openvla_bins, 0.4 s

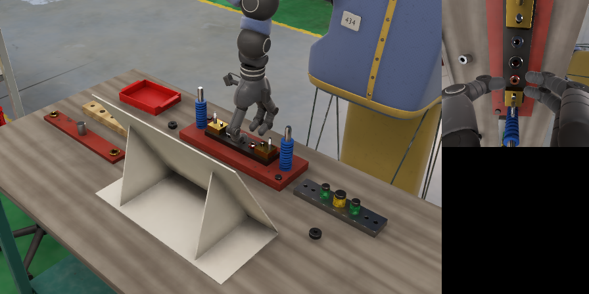R 78 -29 1305, 1 81 58, 67 -43 60, 33, tips 0 -29 159, 15 27 160, -15 27 160. Camera 1651, -1 -82 -58

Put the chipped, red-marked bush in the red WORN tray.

128 145 140 128 127 127 33 128 130 128 128 125 128 128 125 128
